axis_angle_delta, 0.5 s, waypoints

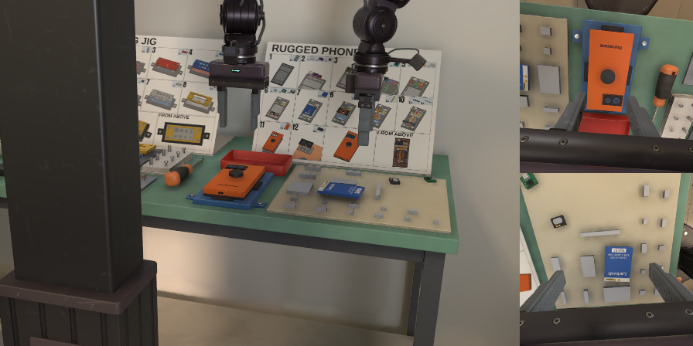R 465 -305 986, 0 0 -100, -100 0 0, 110. L 425 -55 994, 0 0 -100, 0 100 0, 53. Base. Camera -724 -377 1283, 92 22 -31, 24 -97 2

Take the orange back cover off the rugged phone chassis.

right position: 0.0 0.0 -3.5
left position: -0.1 0.0 -4.3; rotation: -0.03 -0.97 -0.25 0.1; gripper: 5.3
base: 0.0 0.0 0.0
